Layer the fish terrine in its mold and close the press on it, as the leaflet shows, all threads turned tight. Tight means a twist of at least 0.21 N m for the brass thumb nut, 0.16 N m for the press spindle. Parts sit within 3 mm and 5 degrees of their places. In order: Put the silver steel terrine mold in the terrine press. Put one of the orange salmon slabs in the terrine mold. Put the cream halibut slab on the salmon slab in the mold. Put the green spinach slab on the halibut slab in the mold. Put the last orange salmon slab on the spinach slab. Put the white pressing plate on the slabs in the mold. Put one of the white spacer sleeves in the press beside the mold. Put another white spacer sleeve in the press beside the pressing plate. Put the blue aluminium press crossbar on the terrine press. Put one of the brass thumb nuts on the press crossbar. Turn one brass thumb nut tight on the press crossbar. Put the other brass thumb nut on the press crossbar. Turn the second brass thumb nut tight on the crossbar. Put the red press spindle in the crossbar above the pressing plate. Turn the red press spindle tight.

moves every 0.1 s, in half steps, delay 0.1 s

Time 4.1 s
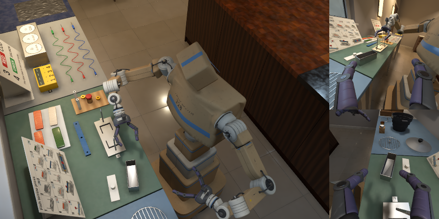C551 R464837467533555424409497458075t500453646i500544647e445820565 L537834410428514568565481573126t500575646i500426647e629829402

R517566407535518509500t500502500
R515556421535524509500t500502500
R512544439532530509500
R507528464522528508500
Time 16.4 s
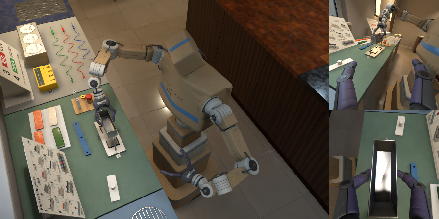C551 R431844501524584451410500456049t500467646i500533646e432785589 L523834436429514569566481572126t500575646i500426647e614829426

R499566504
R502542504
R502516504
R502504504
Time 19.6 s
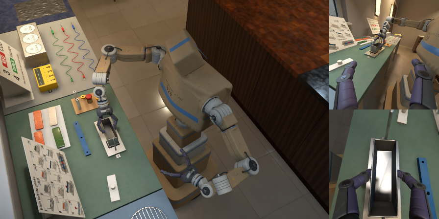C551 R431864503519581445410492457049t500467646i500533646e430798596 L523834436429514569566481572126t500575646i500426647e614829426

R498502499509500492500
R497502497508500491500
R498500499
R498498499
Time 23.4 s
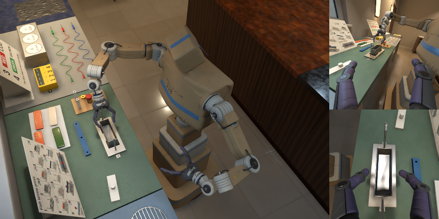C551 R429848505524583450410499456070t500456646i500543647e431789592 L523827436429514569566481572126t500575646i500426647e614824427

R502444501e502462489 L502442504e494454498
R502448504e502464489 L502446504e494454498
R502450504e502462491 L502450504e494452498
R500452503e502460491 L502450504e496452499
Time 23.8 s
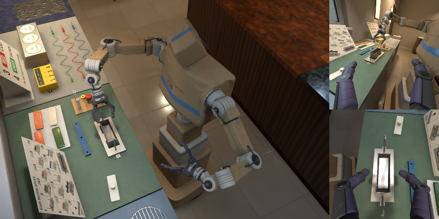C551 R429837505524583450410499456070t500456646i500543647e431782591 L523816436429514569566481572126t500575646i500426647e613815426

R500452503e503460490 L500450506e497452497
R502450504e502460491 L500450506e497454497
R503454503e502462491 L502454504e494456498
R502454504e502462491 L502452504e494454498
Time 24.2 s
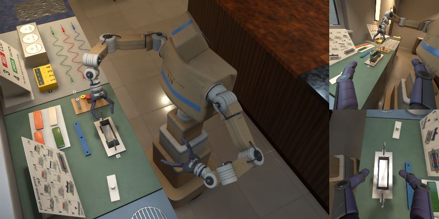C551 R429828505524583450410499456070t500456646i500543647e431774591 L523807436429514569566481572126t500575646i500426647e613805426

R500452503e502460491 L502450504e496452499
R500450503e502456491 L502448504e497450497
R502454504e502460491 L502454504e497454497
R502456504e502462491 L500454506e494456498
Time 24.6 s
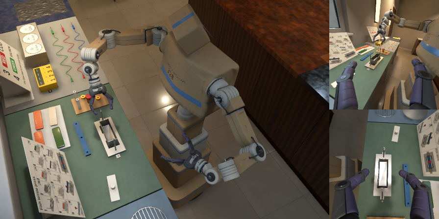C551 R429818505524583450410499456070t500456646i500543647e431766590 L523797436429514569566481572126t500575646i500426647e613796427

R502454504e502462491 L500452506e494456498
R502452504e502458491 L502450504e496452499
R502450504e502458491 L502450504e497452497
R502454504e502460491 L502454504e497456497
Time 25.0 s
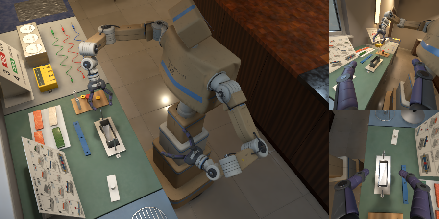C551 R429809505524583450410499456070t500456646i500543647e432758589 L523788436429514569566481572126t500575646i500426647e613787427

R502458504e502464491 L500456506e494458498
R502454504e503462490 L502452504e494456498
R500452503e502460489 L502452504e494454498
R502452504e502460489 L502452504e494454498
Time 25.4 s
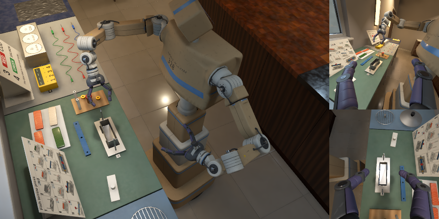C551 R429800505524583450410499456070t500456646i500543647e432750589 L523779436429514569566481572126t500575646i500426647e612778427

R502454504e503460490 L500454506e496454499
R503460503e502464491 L500460506e496456499
R502472504e502474491 L500470506e496464499
R502482504e502488491 L502482504e496478499
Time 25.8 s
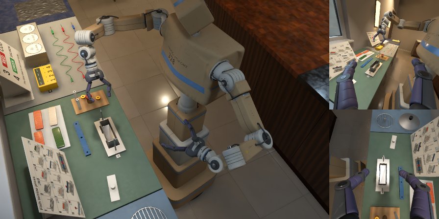C551 R429792505524583450410499456070t500456646i500543647e432743588 L523771436429514569566481572126t500575646i500426647e612769427

Re501498490 L502490504
hold
hold
hold
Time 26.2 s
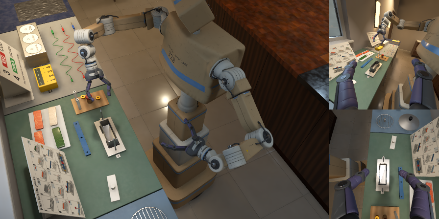C551 R429791505524583450410499456070t500456646i500543647e432742588 L523770436429514569566481572126t500575646i500426647e612766427

hold
B500499501
B501497506
B503492516
B505486527
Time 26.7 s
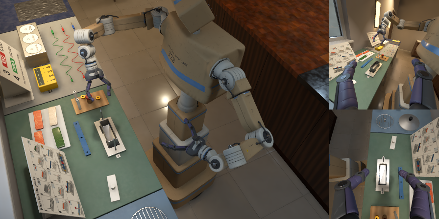C551 R429791504524583450410499456070t500456646i500543647e432742587 L523770436428514568566481573126t500575646i500426647e612766427

B507480538
B509476548
B511472557
B513468565
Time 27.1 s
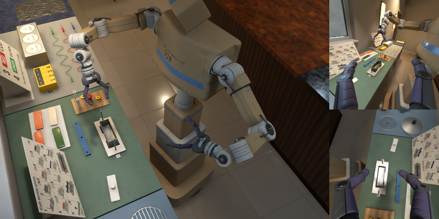C551 R427791497529583453415499447070t500456646i500543647e422742580 L528770438422514561558481579126t500575646i500426647e618767439

B515464573
B516462577
B516460581
L500496506 B517458585
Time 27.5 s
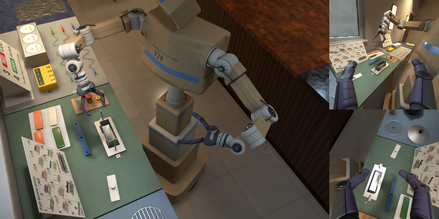C551 R426791481538583460427499431070t500456646i500543647e405742561 L537770444411514544541481589126t500575646i500426647e625766462

B518458585
B517459582
B516460580
B516461578
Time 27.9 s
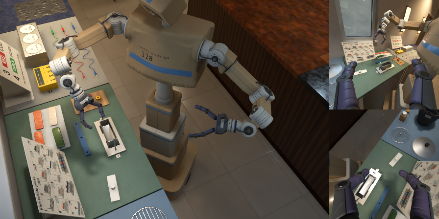C551 R429791463546583470446499416070t500456646i500543647e390742535 L546770453403514522519481596126t500575646i500426647e627766491

B515465572
B513468565
B511472557
B509477546
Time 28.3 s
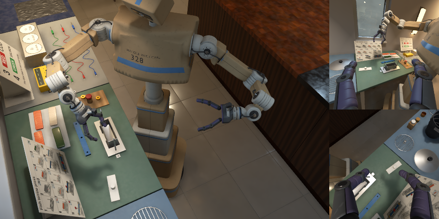C551 R435791450551583479462499407070t500456646i500543647e382742511 L551770461401514503501481598126t500575646i500426647e623766517

B507481537
B505487526
B503493514
hold
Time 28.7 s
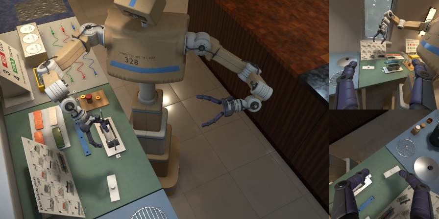C551 R440791441553583486475499403070t500456646i500543647e380742497 L554770467401514490488481597126t500575646i500426647e619766530

hold
hold
hold
hold
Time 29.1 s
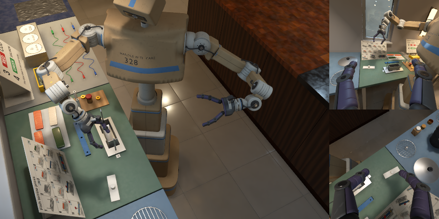C551 R441791440553583486476499403070t500456646i500543647e380742496 L554770468401514490487481597126t500575646i500426647e619766531

R482504511500508500500t500505500i500495500
R465512523500514500500e459510523
R439526537502520501500t500505500i500495500e438524544
R418540546502524501500t500501500i500498500
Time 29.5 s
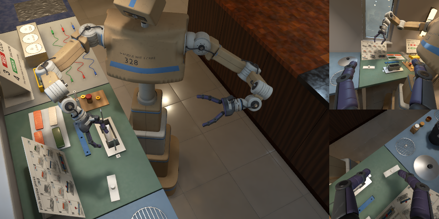C551 R439792441553584484472499404066t500459646i500541647e376743499 L554770468401514490487481597126t500575646i500426647e619766531

R406552551500524503500t500507499i500489498
R401558554502524501500t500501500i500499500
R399560556502522501500t500509499i500488498
R398562557502522501500t500499501i500503501
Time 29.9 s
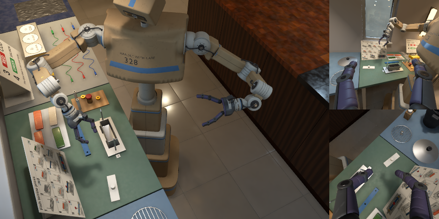C551 R420802451548584475455499411052t500465645i500533646e360751513 L554770468401514490487481597126t500575646i500426647e619766531

R401562554502522501500
R398564555502522501500
R399562556502522501500t500498500
R398564557503522503500
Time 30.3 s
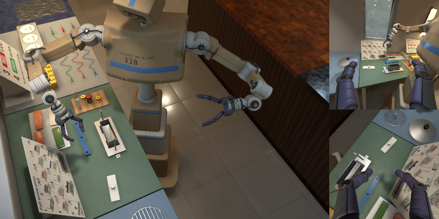C551 R402814460543585470443500418053t500465646i500535647e349753533 L554770468401514490487481597126t500575646i500426647e619766531

R399564556502522501500
R399564556502522501500
R399564556502522501500
R402562553500520503500
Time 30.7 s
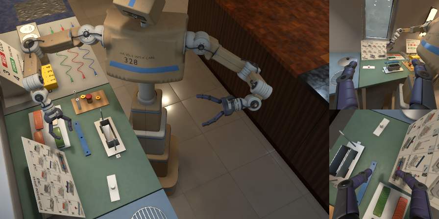C551 R379829473536586465430500429056t500463646i500536647e344750549 L554770468401514490487481597126t500575646i500426647e619766530

R402564553500520503500
R402564553502520501500
R402566556502522501500
R401568554500522503500
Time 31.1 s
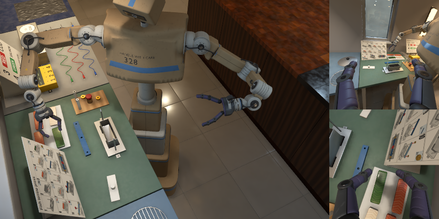C551 R358843483530587461420501439056t500463646i500536647e343748555 L554770468401514490487481597126t500575646i500426647e619766530

R405566553500520503500
R405566553502520501500
R413564549502520501500
R423560544503518503500
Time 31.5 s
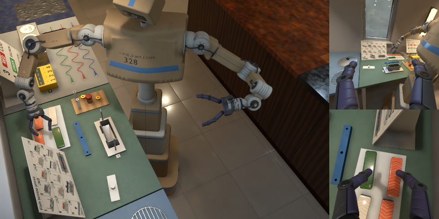C551 R338857494524588458413501451056t500463646i500536647e344753556 L554770468401514490487481597126t500575646i500426647e619766530

R443546533500512503500
R466530518
R485514508
hold
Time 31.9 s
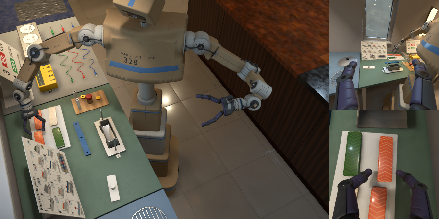C551 R325867501520588457409501459056t500463646i500536647e347764554 L554770468402514490487481597126t500575646i500426647e619766530

R502498501
hold
R502498501
R503506497
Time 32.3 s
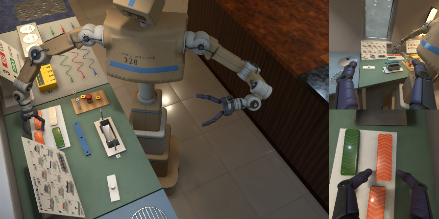C551 R324868501520588457409500459056t500463646i500536647e347765553 L554770468401514490487481597126t500575646i500426647e619766530

R507518492502502501500
R506526490
R506528490
R507526492
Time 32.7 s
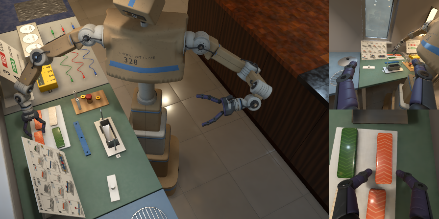C551 R325871499519588457408500460056t500463646i500536647e349768551 L554770468402514490487481597126t500575646i500426647e619766530

R505520494
R501510498
hold
hold
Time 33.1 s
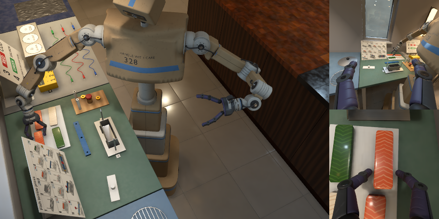C551 R325875498519588457408500460055t500463646i500535646e353774547 L554770468401514490487481597126t500575646i500426647e619766530

hold
Rt500506500i500495500
Rt500511500
hold
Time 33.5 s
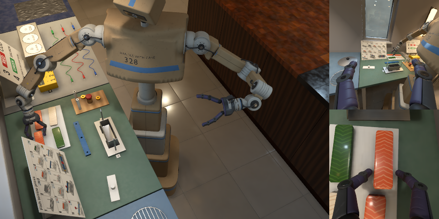C551 R326875498519588457408500460052t500465646i500534646e353774546 L554770468401514490487481597126t500575646i500426647e619766530

Rt500505500i500495500
Rt500504500i500495500
Ri500499500
Rt500512497i500485497
Rt500523492i500470489
Rt500530487i500458481
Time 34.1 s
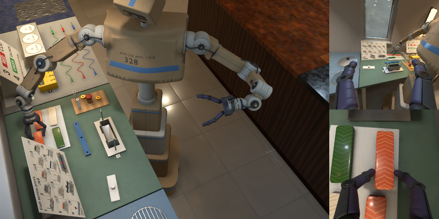C551 R326875498519588457408500460042t500472646i500530646e353774546 L554770468401514490487481597126t500575646i500426647e619766530

Rt500527489i500461483
Rt500527489
Rt500526490i500463485
Rt500525490i500464485
Rt500525491i500465486
Rt500524491
Ri500466486
R502500504
R502486504
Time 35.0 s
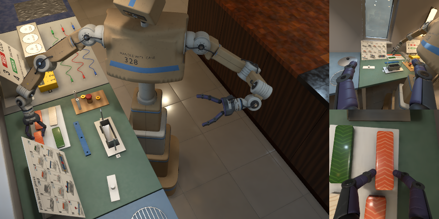C551 R326875497519588457408500460037t500474645i500528646e353774546 L554770468401514490487481597126t500575646i500426647e619766530

R502470504
R499460502
R500462503
R503474503
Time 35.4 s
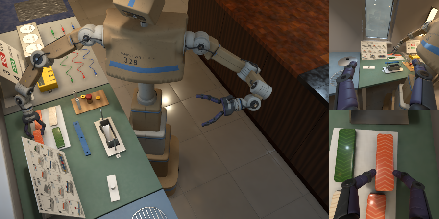C551 R326871498518589457408500460037t500474645i500528646e349768550 L554770468401514490487481597126t500575646i500426647e619766530

Re493486499
hold
Rt500523492i500467487
hold
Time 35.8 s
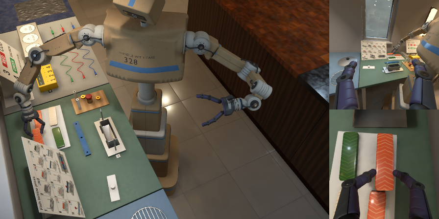C551 R326868498519589457408500460037t500474645i500528646e348765551 L554770468401514490487481597126t500575646i500426647e619766530

hold
hold
R503498503
R504498501t500522492i500468488
hold
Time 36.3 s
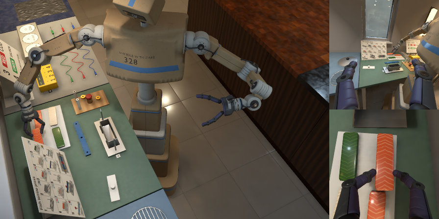C551 R326869498519588457408500460037t500474645i500528646e348765551 L554770468401514490487481597126t500575646i500426647e619766530

hold
hold
R504492501500490500500
R510488501502476501500
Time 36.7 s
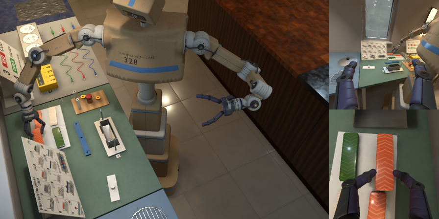C551 R326869498519589457409500459037t500474645i500528646e348765551 L554770468401514490487481597126t500575646i500426647e619766530

R524480500505460504500
R540474500508444507500
R559466498509432508500
R576462497508422509500
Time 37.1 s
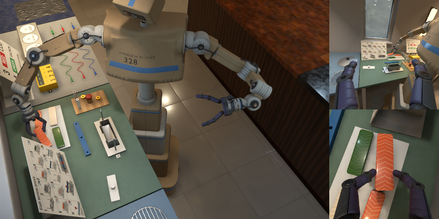C551 R332865497528591468425499433037t500474645i500528646e347762547 L554770468402514490487481597126t500575646i500426647e619766530

R588458499507416511500
R592458500507416511500
R594460501505418512500
R596460498502416513500
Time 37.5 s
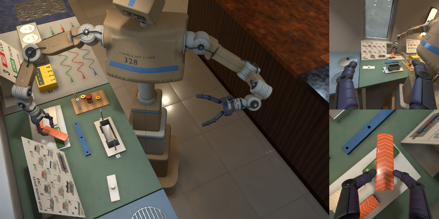C551 R349858497532594490473498404037t500474645i500528646e346755543 L554770468401514490487481597126t500575646i500426647e619766530

R601460499501416511500
R605460498498416511500e510484458
R603462499497418510500
R605460501495416512500
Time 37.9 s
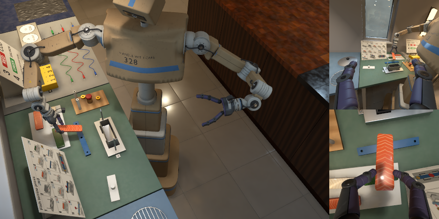C551 R369851497524597506531498405037t500474645i500528646e347751537 L554770468401514490487481597126t500575646i500426647e619766530

R605462501494416510500
R605466501491418508500
R607466502490418505500
R607468502490418505500e550488417
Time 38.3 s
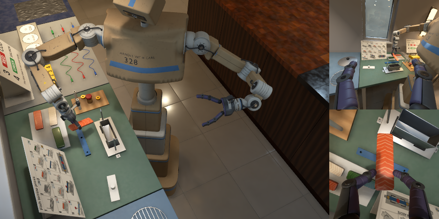C551 R391844497512599511579497439037t500474645i500528646e351750527 L554770468401514490487481597126t500575646i500426647e619766530

R605470501489420504500e563476409
R607472502487418502500e574470408
R605476503489420501500t500521493i500468488e580476416
R600480504489422498500e585474425
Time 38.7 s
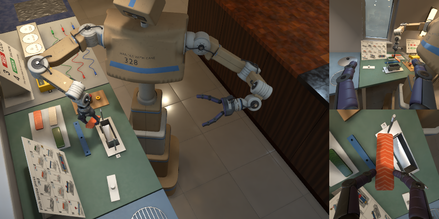C551 R412838496503600506600497493037t500474645i500528646e363746509 L554770468401514490487481597126t500575646i500426647e619766530

R590490503491428495500e579484441
R575498504493440496500
R553510503495464496500
R531518503497484497500
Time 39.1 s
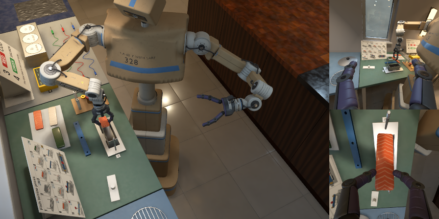C551 R430837496503600501592497540037t500474645i500528646e379743496 L554770468401514490487481597126t500575646i500426647e619766531

R513514503t500520493i500469489
Ri500470489
hold
hold
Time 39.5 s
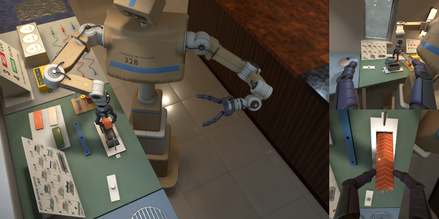C551 R433840496503600501590497543037t500474645i500528646e383746495 L554770468401514490487481597126t500575646i500426647e619766531

hold
hold
R496498502
R495498503
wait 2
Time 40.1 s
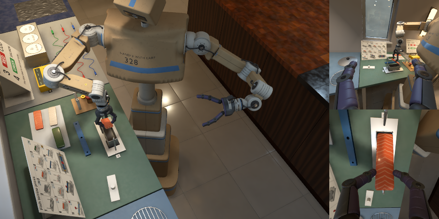C551 R432840496503600501590497543037t500474645i500528646e383746495 L554770468401514490487481597126t500575646i500426647e619766531

hold
R496514505500498500500
R493530505501498498500
R493542505
R493544505
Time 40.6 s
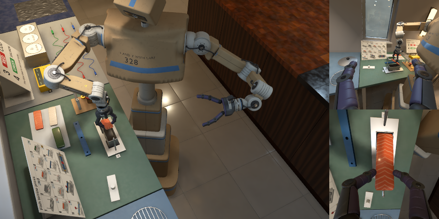C551 R432843497504600501590496544037t500474645i500528646e382748496 L554770468401514490487481597126t500575646i500426647e619766531

R495548506
R498546506
R498542506
R498534506
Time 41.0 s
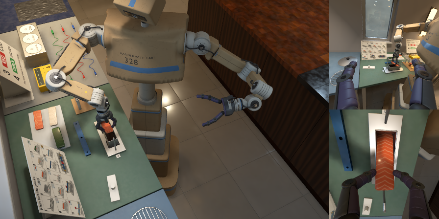C551 R431853497504600502590496544037t500474645i500528646e383755497 L554770468401514490487481597126t500575646i500426647e619766531

R497518503
hold
hold
hold
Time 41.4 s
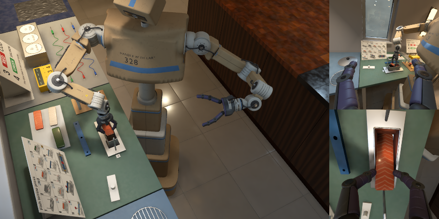C551 R431858497504600502590496544037t500474645i500528646e383759498 L554770468401514490487481597126t500575646i500426647e619766531

R497498503t500510497i500484496
Rt500499500i500499500
Rt500498500i500502500
Rt500497500i500504500
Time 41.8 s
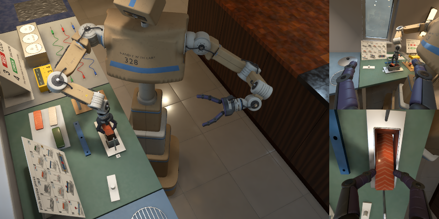C551 R431858498504600502590496544039t500473646i500529646e383759498 L554770468401514490487481597126t500575646i500426647e619766531

Rt500492500i500507500
Ri500505500
hold
hold
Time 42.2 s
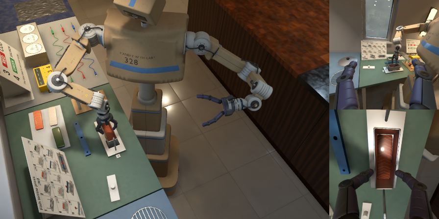C551 R431858498504600502590496544053t500465646i500535646e383759498 L554770468401514490487481597126t500575646i500426647e619766531

hold
hold
R499480502
R496460502
R482444506503502503500
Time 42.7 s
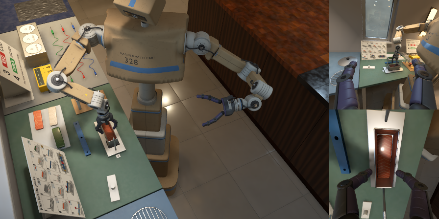C551 R431855498504600502590496544055t500464646i500535646e383758498 L554770468401514490487481597126t500575646i500426647e619766531

R463442513509502505500e480452499
R429464521515504507500e463460513
R399498529518506510500
R379518536519506511500
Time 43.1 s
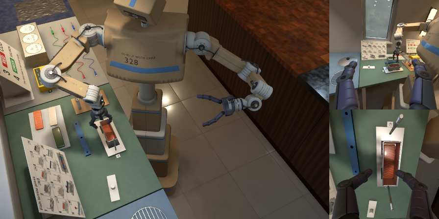C551 R424847500501600506591496542055t500464646i500535646e377750499 L554770468401514490487481597126t500575646i500426647e619766531

R375522538518504510500
R379524536518504510500
R382524536518504510500
R383524534516504509500e465498538
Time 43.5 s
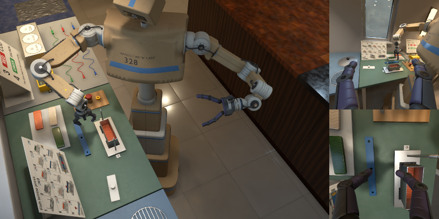C551 R397852508494598521592497538055t500464646i500535646e364750509 L554770468401514490487481597126t500575646i500426647e619766531

R382526536513504509500e466508542
R383526534513506509500e473512538
R382528536515506507500e480518533
R381530535516504509500e489524525
